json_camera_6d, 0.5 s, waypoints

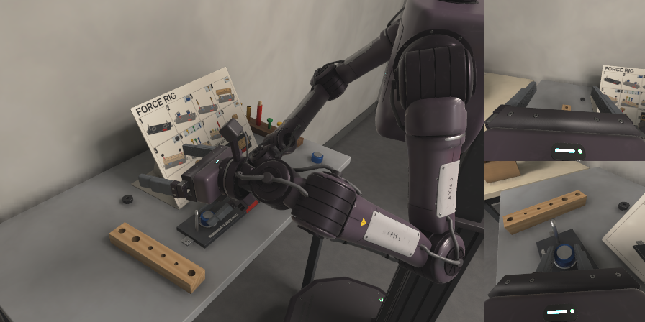R -89 143 949, -73 68 -7, -52 -49 69, 38. L -128 6 643, -87 -14 47, 48 -45 75, 110. Base. Camera 684, 5 -83 -55
{"right": {"position": [-0.089, 0.143, 0.949], "rotation": [-0.436, -0.545, -0.716, -0.524, -0.494, 0.694], "gripper": 0.038}, "left": {"position": [-0.128, 0.006, 0.643], "rotation": [-0.103, -0.881, -0.461, 0.480, -0.450, 0.753], "gripper": 0.110}, "base": [0.000, 0.000, 0.000]}

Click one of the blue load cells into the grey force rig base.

{"right": {"position": [-0.087, 0.139, 0.947], "rotation": [-0.447, -0.533, -0.719, -0.524, -0.495, 0.693], "gripper": 0.000}, "left": {"position": [-0.128, 0.006, 0.643], "rotation": [-0.102, -0.882, -0.460, 0.480, -0.449, 0.754], "gripper": 0.110}, "base": [0.000, 0.000, 0.000]}
